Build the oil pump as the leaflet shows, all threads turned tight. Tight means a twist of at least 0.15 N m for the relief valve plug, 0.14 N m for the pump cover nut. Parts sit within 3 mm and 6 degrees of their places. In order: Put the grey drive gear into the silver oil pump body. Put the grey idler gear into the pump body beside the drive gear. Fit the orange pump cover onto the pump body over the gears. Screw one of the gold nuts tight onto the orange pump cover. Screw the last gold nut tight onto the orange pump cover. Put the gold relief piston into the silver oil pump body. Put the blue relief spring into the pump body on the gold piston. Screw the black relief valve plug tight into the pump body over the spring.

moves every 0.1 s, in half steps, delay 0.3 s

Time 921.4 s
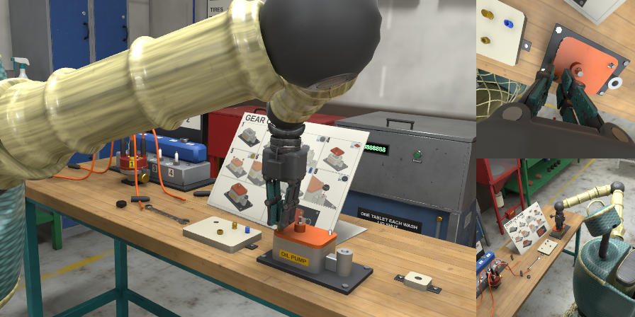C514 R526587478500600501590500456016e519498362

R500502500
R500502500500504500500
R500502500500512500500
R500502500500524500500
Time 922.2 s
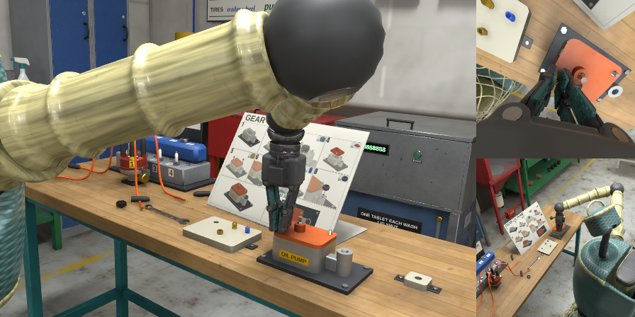C514 R526589478500600501587501451008e520499362

R500502500500604500500e496486503
R500502500500604500500
R500502500500604500500e497486505
R500502500500604500500
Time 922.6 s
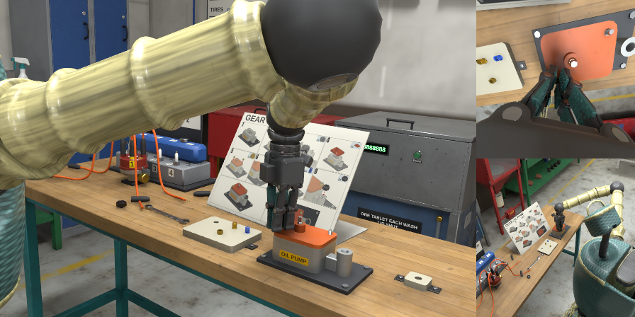C514 R526589478500600501523501403008e519496363

R500502500500604500500
R500502498500604500500e493480507
R500502498500602500500e495486505
R500502498500602500500
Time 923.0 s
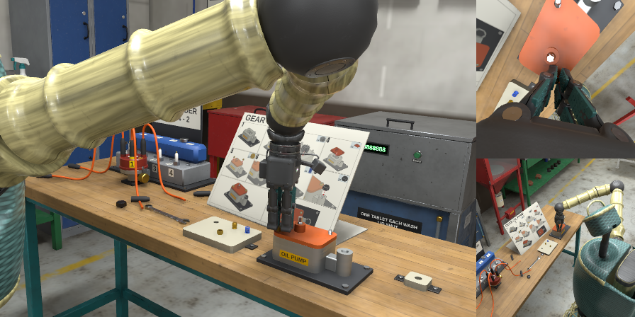C514 R526589478500600501448501415008e518491365

R500502500500602500500e494478511
R500502500500604502500
R500502500500604502500e492474512
R500502498498602500500e492476514
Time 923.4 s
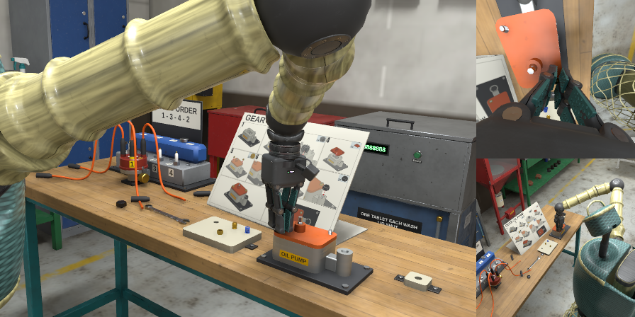C514 R526589478500600501403501475008e516487366

R500502498498602500500
R500502498498604500500e491470516
R500502498498604500500
R502502498498608500500e487466520
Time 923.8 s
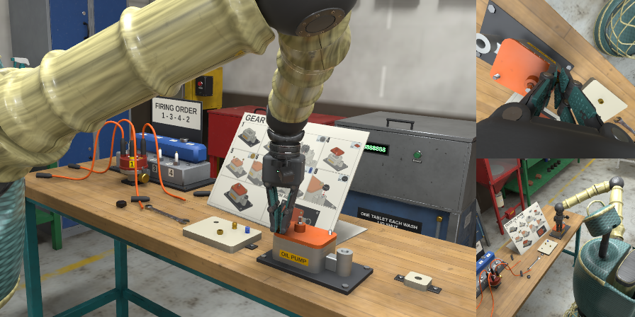C514 R526589479500600502414499550008e514481369

R502502498498608500500
R502502498498606500500e484460527
R502502498498606500500
R502502498498610500500e479456534
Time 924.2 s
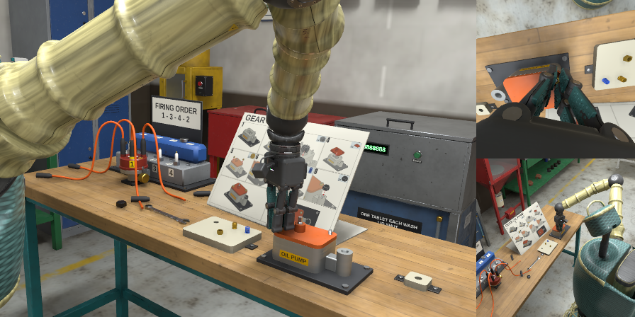C514 R526589479500600501466499594008e512476372

R502502500498612500500
R502504500498612500500e475450543
R502504500498612500500
R502504498498614500500e467444554
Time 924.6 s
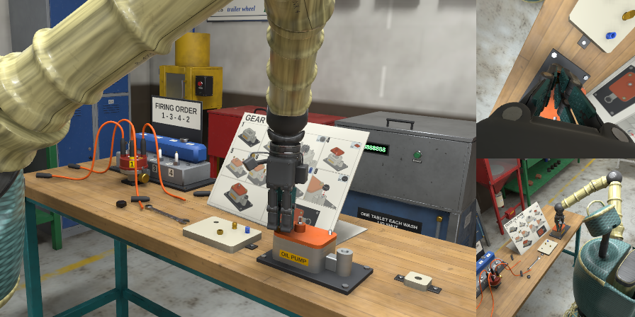C514 R526590479500600501545499589008e508467378

R502504498498612500500e463446559
R502504498498602500500e462448563
R500504498498574498500e454444577
R500504498498552498500e442436599
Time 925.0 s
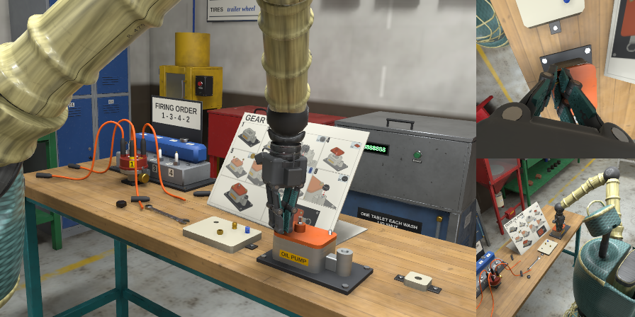C514 R526590479499600502599501515008e500453390

R500504498498544500500e436438612
R500502500498540498500e436450610
R502502498496536499500e445464597
R502502498498530498500e458476576
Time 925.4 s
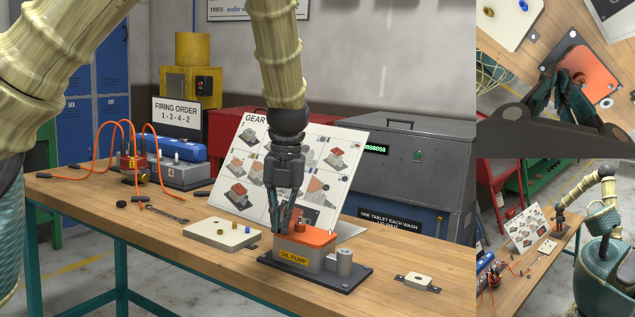C514 R526590479499600503595502470008e489441408

R502502498498522498500
Re485494529
hold
hold
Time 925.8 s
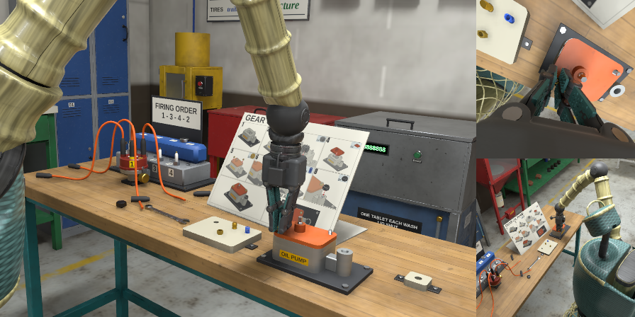C514 R526590479500600502587501451008e482436420

hold
R500500500500500500500
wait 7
R500500500500500500511
hold
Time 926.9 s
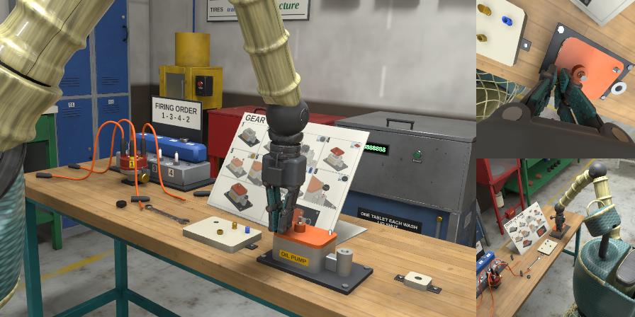C514 R526590479500600501586501449008e480435423

hold
hold
R498498500
R500492500
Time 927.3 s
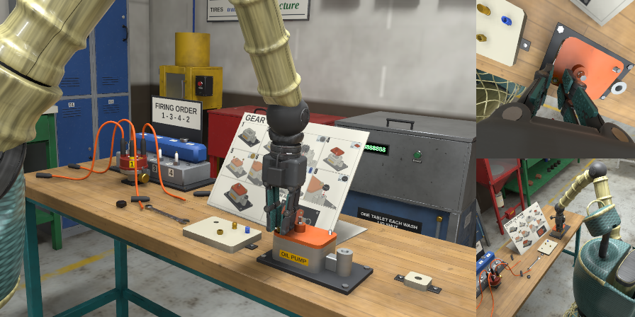C514 R526590479500600501586501449019e480435423

R500480500e481488507
R500456500500496500500e457474511
R495436505500488500500e443464510
R486436511500464500500e444466505
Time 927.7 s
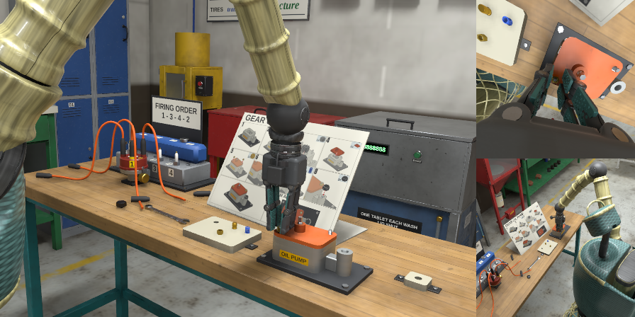C514 R526588478500600501586501449019e478434423

R478452516500438498521e459476499
R473476523500414500500e492492477
R468492526500400500500e525508455
R466500526500392500500e541518444
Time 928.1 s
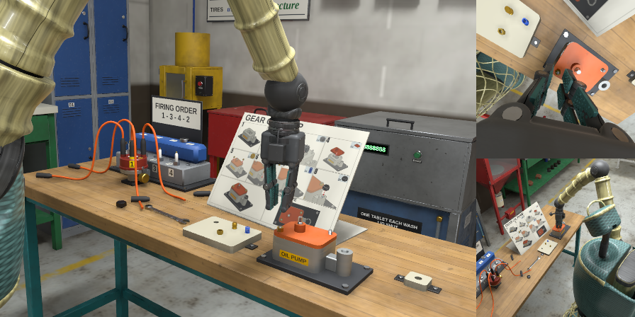C514 R523576481500600501596500474022e467427424

R466502526500392500500e545524446
R464504528500392500500e550530449
R465508530500392500500e555536454
R464518528500390500500e561542465
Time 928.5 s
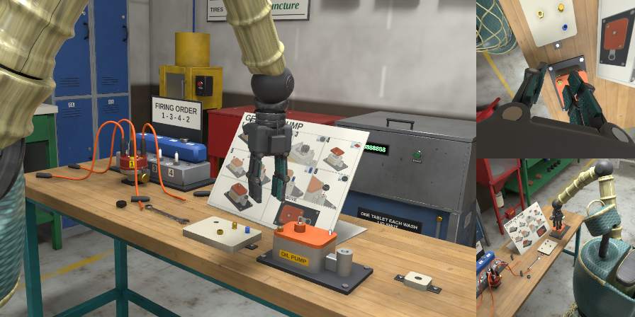C514 R516575486500600501587500550040e474430414

R466528528500394500500e563548477
R464536528500392500500e564552485
R464538528500392500500e562556494
R466538528500392502500e559556500
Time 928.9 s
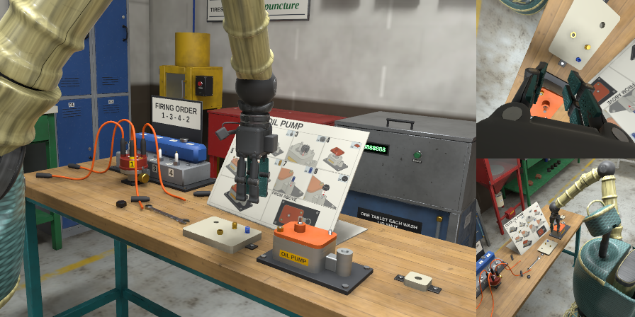C514 R508578492500600501523499597040e486439407

R464538528500392502500e558556504
R464540528500392500500e554556509
R464538528502394500500e549554514
R468536526500402502500e541550515
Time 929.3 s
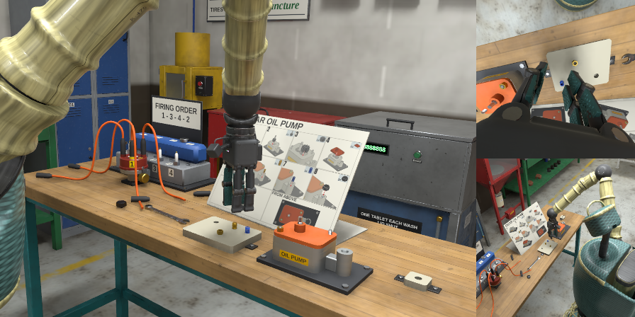C514 R501587498500600500444500583040e499451407

R473528521500416500500e531540515
R482518513502446500500
R489508506502474500500
R494504503500490500500
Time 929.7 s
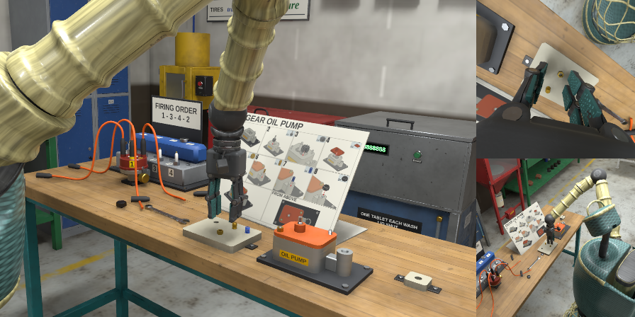C514 R494594504500600500403500525040e508461411

hold
hold
R500498500500500500500
hold
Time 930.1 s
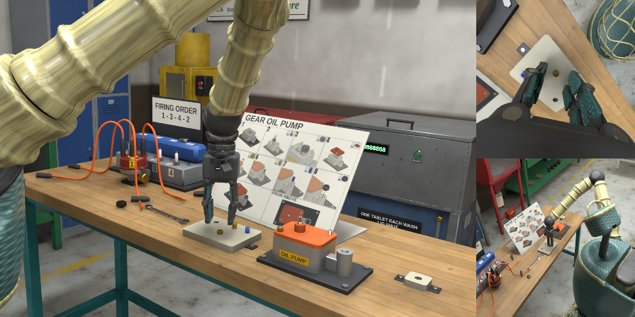C514 R493596505500600501401500512040e509462412

R500500500
hold
hold
hold
R500500500
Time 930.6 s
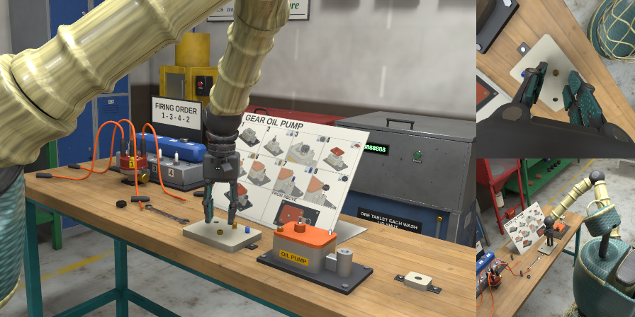C514 R493596505500600501401500512040e509462412

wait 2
R500502500500500500479
R498506500
R498512500
R500526500500502502500
R500538500500504502500
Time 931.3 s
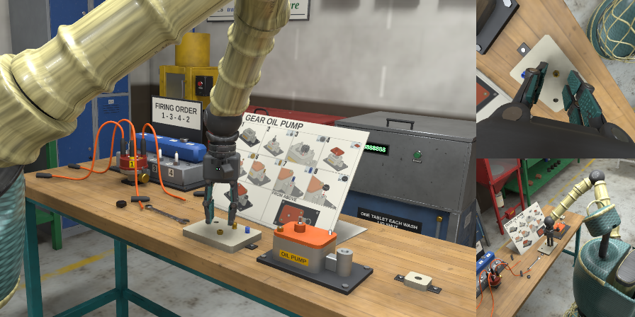C514 R493596505500600501401500512022e509463412

R500532500e511514514
R498516500e507510505
R498506498
hold
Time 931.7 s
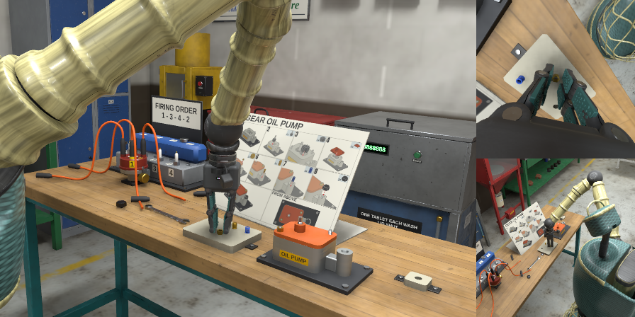C514 R493602505499600501401499514019e510465415

R500500500500502500500
R500500500500502500481
hold
hold
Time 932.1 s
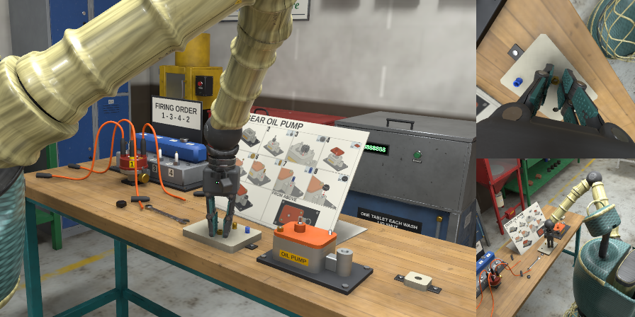C514 R493604504499600501401499515019e511466416

hold
hold
hold
R500494500500498500500
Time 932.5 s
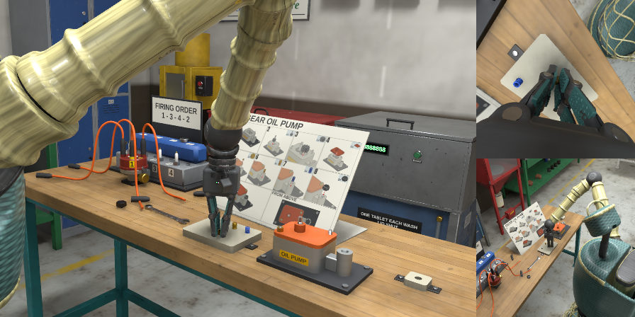C514 R493604504499600501401499515008e511466416

R504482499500492500500
R519458491500474500500
R536436484500454500500e509508421
R553426475500436500500e514520402
R562428471500422500500e511526401
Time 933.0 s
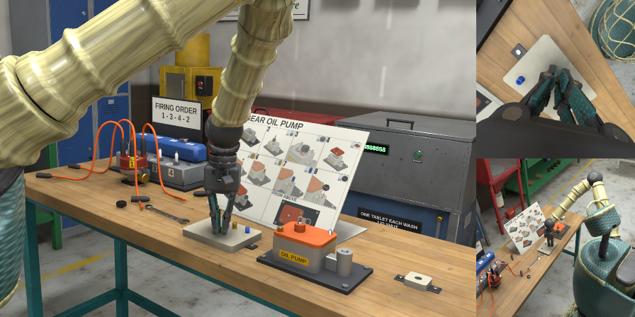C514 R495600504499600501400499506008e511465411

R566434470500416500500e511532409
R566446469500414498500e511538421
R566460469500414498500e513544433
R566478469498414500500e515548443
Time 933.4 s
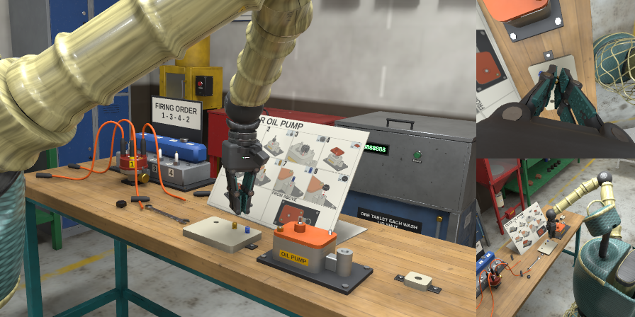C514 R507584498499600502412500453008e513471390

R568492470498414500500e520560448
R566498470500414498500e518560450
R568500468500414498500e511548458
R566500469500414498500e506538464
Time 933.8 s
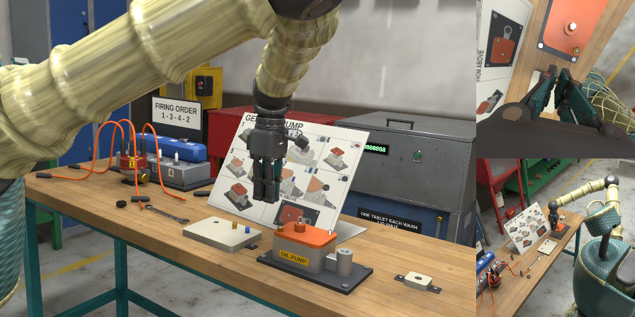C514 R520578491499600501451500413008e516478379

R564502471500414500500e507536468
R566506470500414498500e505534473
R566518470500414498500e506536477
R564536469500416500500e509542480
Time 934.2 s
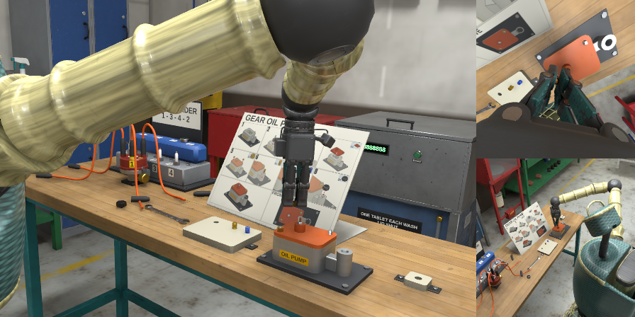C514 R537578484499600501522501402008e519492368

R553538475500432500500
R532530486500458498500
R511516496500480498500
hold
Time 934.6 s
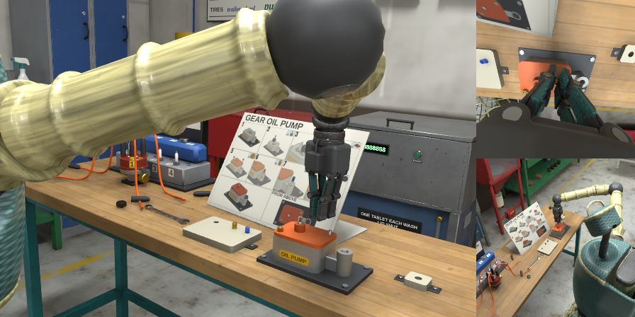C514 R551584477499600501572501431008e520500363

R500500500
R500500500502498500500
hold
R498498500500500500500
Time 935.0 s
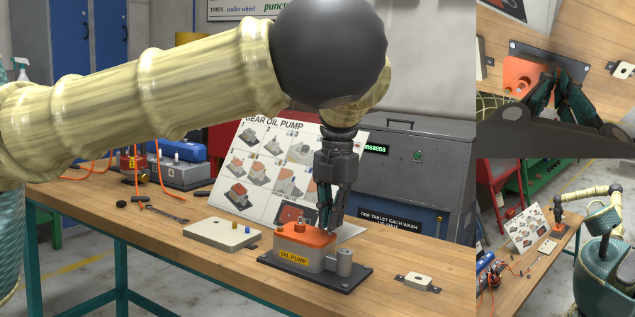C514 R553587477500600501578500438008e521501364

hold
hold
hold
hold
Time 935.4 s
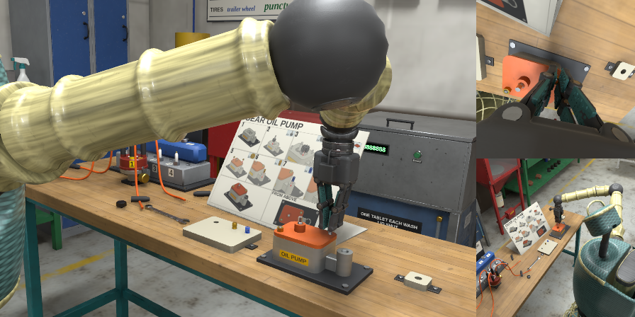C514 R553587477500600501579501438008e521501363

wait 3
R498500500
R498502500
R498504500
R500506500
R500506500
R498506500
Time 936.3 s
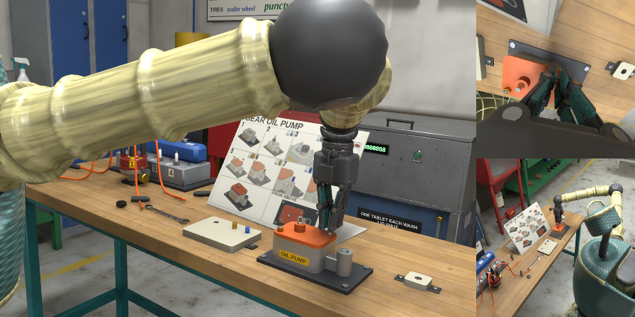C514 R552587476500600501579501438008e521501363

R498504500
R498504502
hold
R498502500
